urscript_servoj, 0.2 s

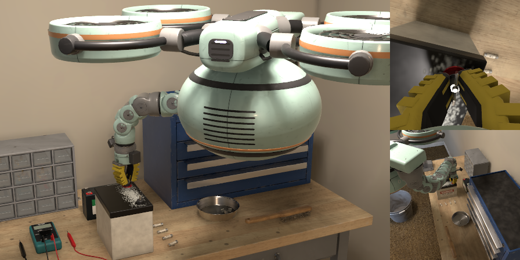R joints -54 23 -26 3 -16 -29 38, 216 452 1082, 1 0 -100, 92 -39 1, 6. Torso joints 853. Camera -1219 -326 1754, 89 34 -30, 35 -93 0
servoj([-0.9459, 0.4053, -0.4518, 0.0443, -0.2819, -0.5083, 0.6571])
rq_move(237)
set_torso([0.853])

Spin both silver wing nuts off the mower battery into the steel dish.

servoj([-0.9496, 0.4515, -0.4467, -0.0101, -0.1681, -0.4655, 0.2072])
rq_move(255)
